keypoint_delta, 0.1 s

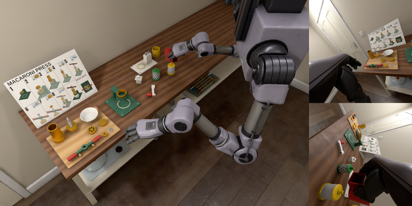R 96 868 1149, -32 78 53, -90 -8 -42, 29, tips 15 25 124, 22 69 125, 5 70 125, -12 43 55, -28 40 51. L -75 772 504, -27 96 11, 96 28 -7, 96, tips 15 12 123, 26 -105 124, 5 -106 125, -16 -106 122, -40 -102 103. Base. Camera 1854, -2 75 66, 100 3 0

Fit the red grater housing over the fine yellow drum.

R514520495476483510505489518t506545478i498474491m500477490r500500500l500499501 L500500500 B500500500
